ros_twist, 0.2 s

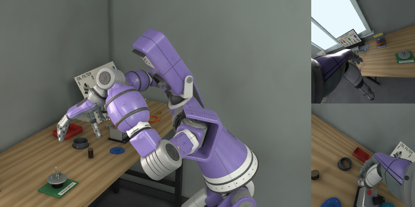R 436 -359 152, -1 0 -100, 81 -59 -1, 11, tips 15 33 124, 23 61 125, 6 57 125, -10 43 56. L 463 308 380, 0 0 -100, -100 0 0, 96, tips 15 12 123, 21 -106 124, 4 -106 125, -13 -107 122. Base. Camera 297 1460 933, -6 -93 -36, -100 6 1

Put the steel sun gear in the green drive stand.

right_twist: {linear: {x: 0.100, y: 0.218, z: -0.001}, angular: {x: -0.02, y: 0.00, z: 0.35}}
right_gripper: {position: 0.000}
right_thumb: {thumb_x: 0.000, thumb_y: -0.016, thumb_z: 0.006}
right_index: {index_x: -0.001, index_y: 0.006, index_z: 0.003}
right_middle: {middle_x: 0.002, middle_y: 0.013, middle_z: 0.007}
right_ring: {ring_x: 0.000, ring_y: 0.000, ring_z: 0.000}
left_twist: {linear: {x: 0.000, y: 0.000, z: 0.000}, angular: {x: 0.00, y: 0.00, z: 0.00}}
left_gripper: {position: 0.096}
left_thumb: {thumb_x: 0.000, thumb_y: 0.000, thumb_z: 0.000}
left_index: {index_x: 0.000, index_y: 0.000, index_z: 0.000}
left_middle: {middle_x: 0.000, middle_y: 0.000, middle_z: 0.000}
left_ring: {ring_x: 0.000, ring_y: 0.000, ring_z: 0.000}
cmd_vel: {linear: {x: 0.000, y: 0.000}, angular: {z: 0.00}}
